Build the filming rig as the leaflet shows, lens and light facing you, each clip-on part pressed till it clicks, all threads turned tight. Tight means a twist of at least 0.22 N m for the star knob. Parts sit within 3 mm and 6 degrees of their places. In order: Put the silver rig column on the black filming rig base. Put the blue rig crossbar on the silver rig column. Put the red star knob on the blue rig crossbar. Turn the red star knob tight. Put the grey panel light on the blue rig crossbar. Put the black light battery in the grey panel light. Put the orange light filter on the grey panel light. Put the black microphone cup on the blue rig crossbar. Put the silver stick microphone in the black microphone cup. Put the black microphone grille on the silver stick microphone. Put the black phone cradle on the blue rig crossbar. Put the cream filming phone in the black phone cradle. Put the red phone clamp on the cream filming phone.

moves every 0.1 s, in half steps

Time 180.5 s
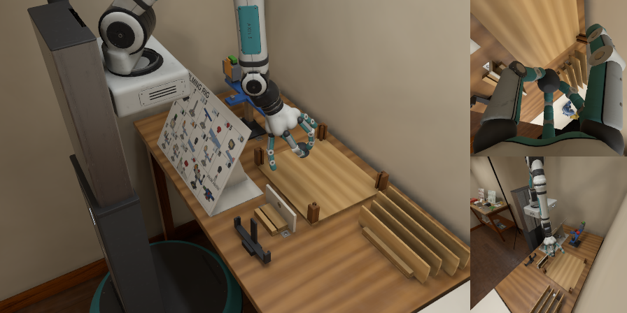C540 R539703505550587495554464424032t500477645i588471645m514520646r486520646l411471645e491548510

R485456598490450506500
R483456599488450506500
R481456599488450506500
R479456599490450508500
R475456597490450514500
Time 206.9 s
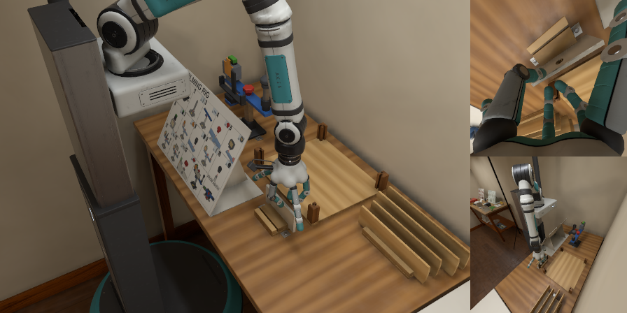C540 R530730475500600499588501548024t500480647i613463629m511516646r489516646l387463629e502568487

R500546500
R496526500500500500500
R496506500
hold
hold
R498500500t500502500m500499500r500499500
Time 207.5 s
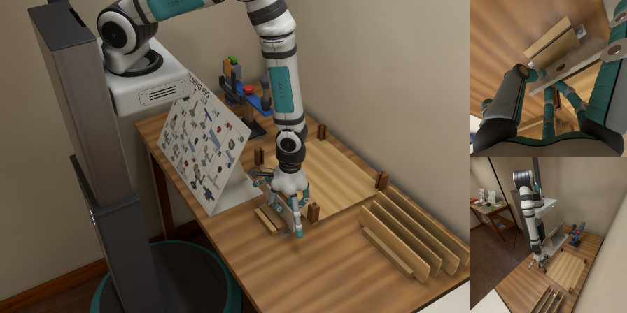C540 R529735475499600500588501548024t500480647i613463629m511516646r489516646l387463629e505574485

Rt500505500m498497500r502497500
R498502500t500505500
R498502500t500505500m497497500r503497500
Rt500505500m497496500r503496500
Rt500505500
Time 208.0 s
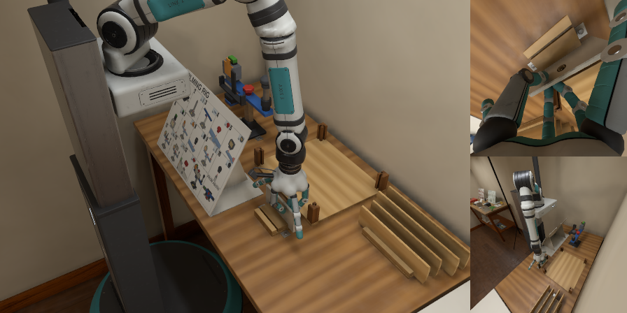C540 R529736475499600500588501548012t500487647i613463629m508512647r492512647l387463629e505575485

Rt500505500m497496500r503496500
Rt500502500m497496500r503496500
Rt500507496i499500501m497495497r503495497l501500501
Rt500519487i496501504m491487489r509487489l505501504
Rt500528478i494502505m486480482r514480482l506502505
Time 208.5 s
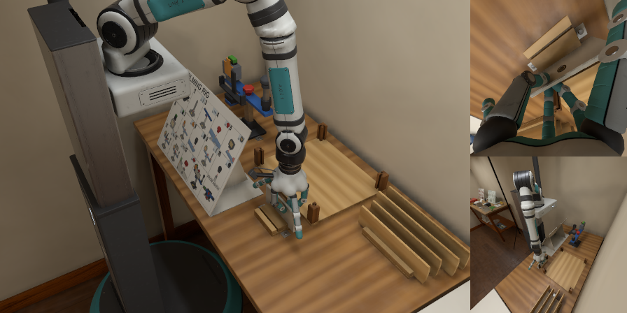C540 R529736475499600500588501548006t500491646i611464631m506509646r494510646l390464632e505575485

Rt500529476i494502505m485479480r515479480l506502505
Rt500528477i494502505m485479481r515479481l506502505
R498494500i494502505l506502505
R498468500t500527478i494502504m486479482l506502504
R498436502500502498500i494502504l506502504
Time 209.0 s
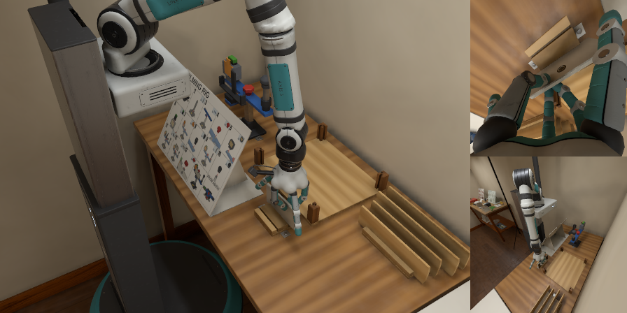C540 R530732475499600499588501548005t500491646i601467639m506509646r494509645l399467639e504573486

R500410508498506492500i494502504r514479482l506502504
R502398516496512486500i494502504l507502504
R507396526496512484500i493502504l506502504
R511398536496508484500
R513402544496506484500i497501502r514478482l504501502
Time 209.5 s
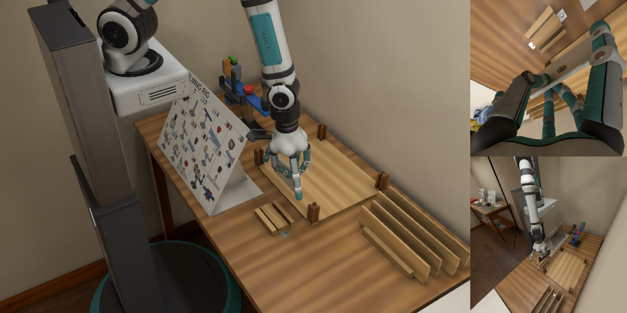C540 R532705481513599495591491540005t500491646i593469644m506509646r494509645l407469644e490550495

R515408552498504482500i497501501l501501500
R516414560500502482500
R514418568502500484500l501501500
R510422574504498484500i499501501l503501501
R506428580506498486500
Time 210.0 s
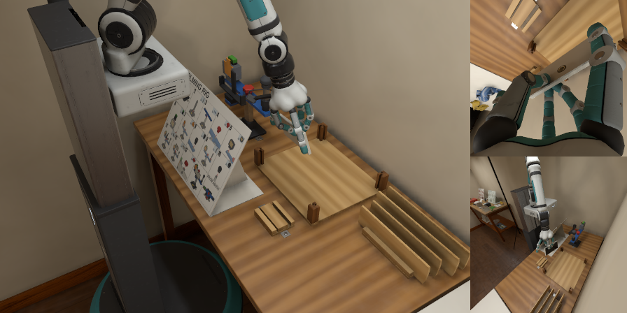C540 R536682499528596495589476539005t500491646i590471645m506509646r494509646l410471645e471534508

R498434584506498490500
R490440588508496494500
R480448593510496498500
R470454593508496502500
R460462591508494506500
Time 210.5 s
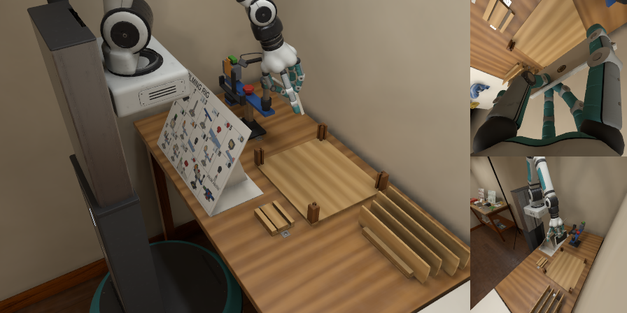C540 R532667524531595501587471540005t500491646i589471646m506509646r494509646l411471645e452527516

R452470589508492512500
R446476587506492516500
R440482588502490518500
R438490588501488522500
R440494588499488524500
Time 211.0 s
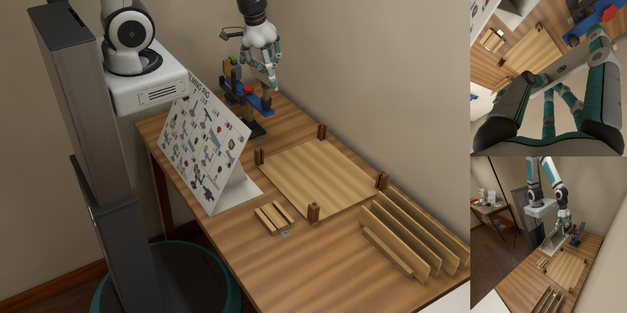C540 R515663548516599505587484547005t500491646i589471646m506509646r494509646l411471645e442525519

R440500588497488524500
R440504588495486522500m486478481r513478481
R440512588493488520500
R442522586492490518500
R446540577494498512500
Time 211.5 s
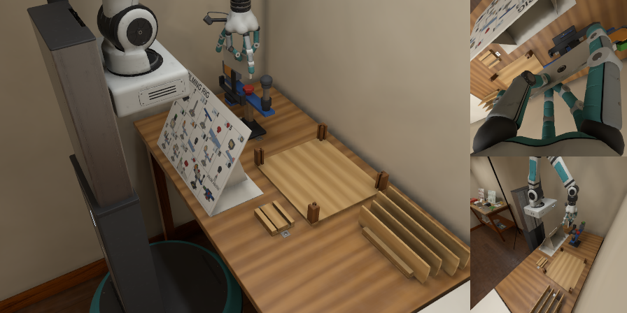C540 R499667572499600497583502556004t500491646i589471646m506509645r494509645l411471645e447527528

R454556567498508506500
R469564543504512500500
R484560516508512496500
R496538500
hold
